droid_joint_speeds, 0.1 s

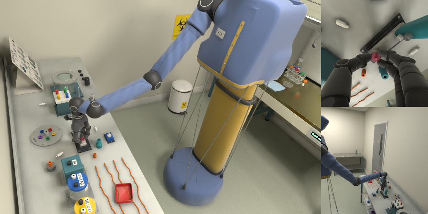R joints 39 0 -17 56 54 -101 101, 930 -198 77, -4 -3 -100, -79 -61 5, 15, tips 0 -19 176, 15 19 178, -15 18 178. Torso joints 927. Base. Camera 1231 767 1137, -52 -58 -62, -81 57 14

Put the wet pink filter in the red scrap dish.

[0.00, 0.05, -0.09, 0.08, 0.03, -0.12, 0.02, 1.00, 0.000, 0.000, 0.000, 0.000, -0.011, 0.001, 0.000, 0.000, 0.000, 0.000, 0.000, 0.000, 0.00]
